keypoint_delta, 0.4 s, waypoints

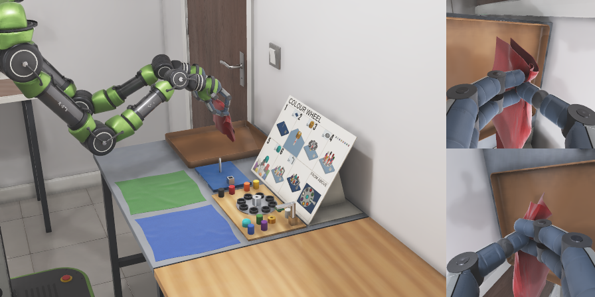R -8 795 2151, 52 83 20, -78 55 -29, 0, tips 0 0 140, 12 2 144, -12 5 145. L -70 797 2316, 52 83 20, 78 -55 30, 0, tips 0 5 141, 12 -5 144, -12 -6 145. Base. Camera 972, -1 40 92, 100 2 0

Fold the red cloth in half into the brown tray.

R557513518513488506515490507t500515491i500486493m500484492 L556512518513490505515492506t500483491i500514493m500516492 B500500500
